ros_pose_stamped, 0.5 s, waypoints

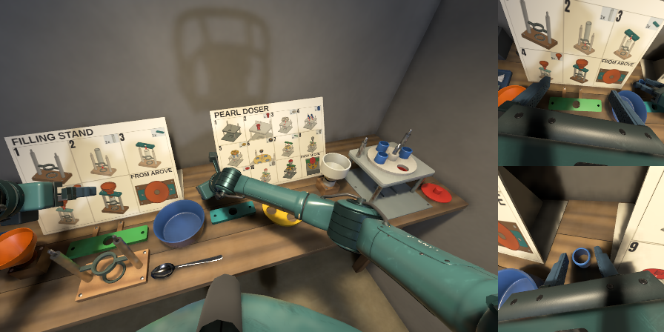R 608 88 44, 59 40 -70, 55 -83 -1, 49. L 451 382 225, 70 4 -71, 5 -100 -1, 110. Base. Camera 113 -8 579, 74 -7 -67, -10 -99 0
right_pose: {position: {x: 0.6083, y: 0.0879, z: 0.0443}, orientation: {x: -0.884, y: -0.265, z: -0.369, w: 0.114}}
right_gripper: {position: 0.0491}
left_pose: {position: {x: 0.4513, y: 0.3817, z: 0.2248}, orientation: {x: -0.925, y: -0.022, z: -0.378, w: 0.014}}
left_gripper: {position: 0.1100}
base: {forward: 0.0000, left: 0.0000, turn_left: 0.000}

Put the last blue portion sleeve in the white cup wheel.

right_pose: {position: {x: 0.6121, y: 0.0903, z: 0.0328}, orientation: {x: -0.883, y: -0.265, z: -0.369, w: 0.114}}
right_gripper: {position: 0.0461}
left_pose: {position: {x: 0.4511, y: 0.3818, z: 0.2250}, orientation: {x: -0.925, y: -0.022, z: -0.378, w: 0.014}}
base: {forward: 0.0001, left: -0.0002, turn_left: 0.000}
